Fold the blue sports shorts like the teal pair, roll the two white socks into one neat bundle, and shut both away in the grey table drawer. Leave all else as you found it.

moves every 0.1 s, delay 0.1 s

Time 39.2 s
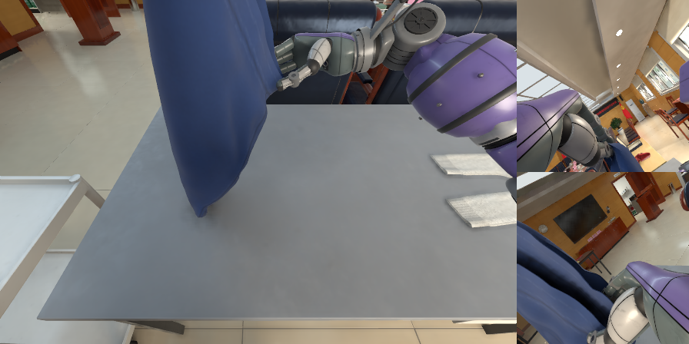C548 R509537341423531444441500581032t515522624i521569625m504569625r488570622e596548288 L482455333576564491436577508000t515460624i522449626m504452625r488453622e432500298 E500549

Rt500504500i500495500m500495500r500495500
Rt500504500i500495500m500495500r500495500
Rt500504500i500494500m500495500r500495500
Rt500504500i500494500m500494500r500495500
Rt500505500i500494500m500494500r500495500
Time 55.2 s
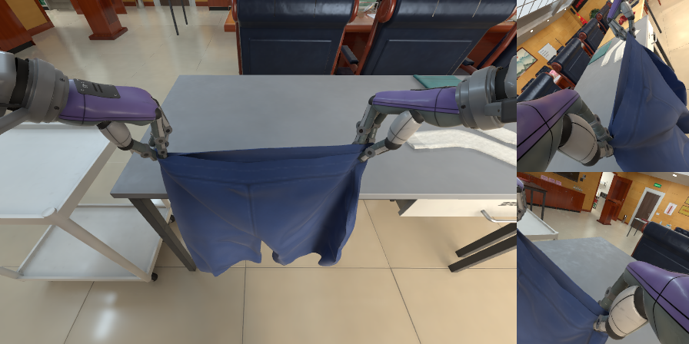C548 R546562321475597501459489590000t514538624i522549625m503548626r488547622e625532251 L460562321503599515419512442000t515459624i522449626m504452625r488453622e384545259 E500549

R501528516498500497500 L498527518496494501500
R501528517498500497500e494507514 L499526519496495501500
R501526519498501498500 L499525521497495501500t506458473
R501523521498502498500 L498523522497495501500
R501523522498502498500 L498522524497495500500
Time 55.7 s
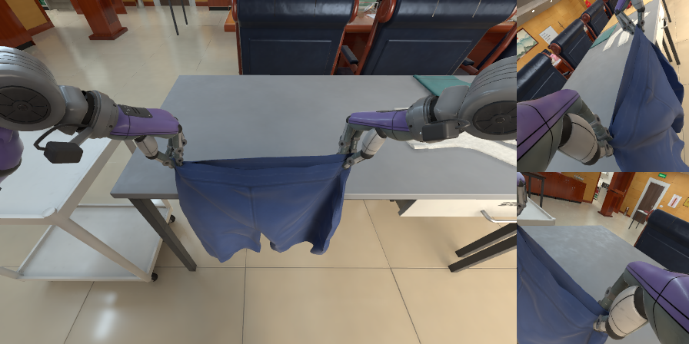C548 R546577332479598497460494591000t514538624i522549625m503548626r488547622e622537259 L460577332501600508426506433000t515459624i522449626m505451626r488453622e388552264 E500549

R501522524498501498500 L498521526497496500500
R501521525498501498500 L499520527497496501500e512508515
R501519526498502497500 L499517528497496501500
R502518527498502497500 L499516529497496501500
R502516527498501498500 L498515529497495500500
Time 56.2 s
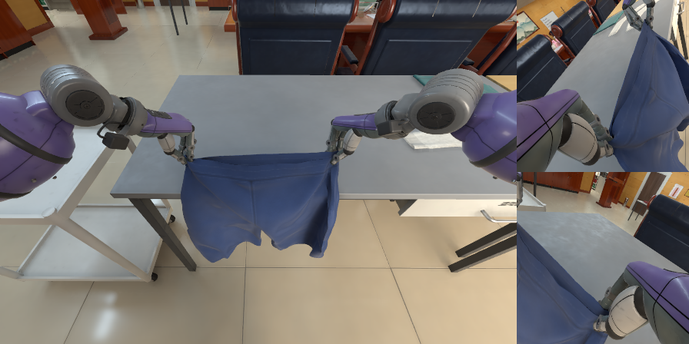C548 R546586344482598494462499592000t514538624i522549625m503548626r488547622e615543269 L460586344500600502430502429000t515459624i522449626m505451626r488453622e396557272 E500549

R501515528499501498500 L498514530498495500500
R501514529 L499513530498496501500
R502513530500502499500 L499512530499495501500
R502513530 L498511531500495501500
R502512530500501500500 L498510531501496500500
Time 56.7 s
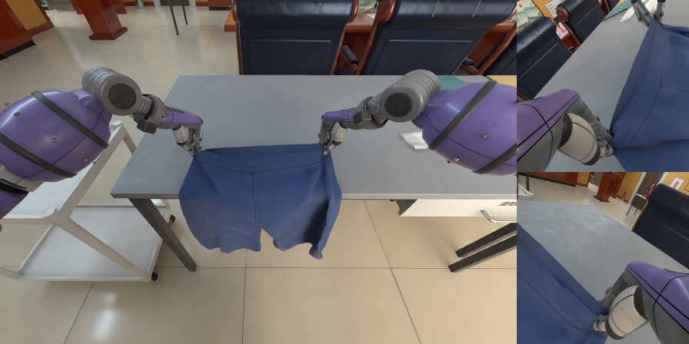C548 R546592360484598493464500593000t514538624i522549625m503548626r488547622e606547279 L460593359500600498436499423000t515459624i522449626m505451626r488453622e405559281 E500549

R502510530500501500500 L498508532501496500500
R502509530 L498508532501495501500
R502508529500501499500 L499507530501495501500
R502506523 L499505524
R502504515501501500500 L498502517500498501500
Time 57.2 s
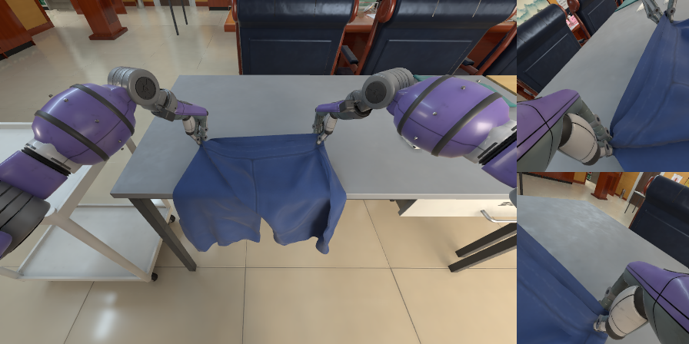C548 R546596375484598493465501594000t514538624i522549625m503548626r488547622e595548289 L461597375501600499441500419000t515459624i522449626m505451626r488453622e416559289 E500549

R502503508 L498501509
hold
hold
hold
hold
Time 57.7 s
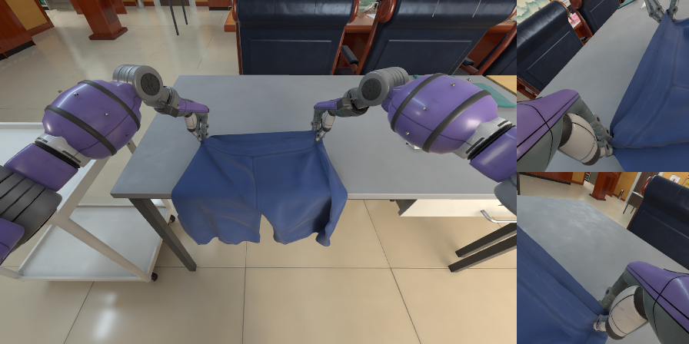C548 R546597377483598494466500594000t514538624i522549625m503548626r488547622e594548290 L461597377500600499442499419000t515459624i522449626m505451626r488453622e418558291 E500549

hold
hold
hold
hold
hold
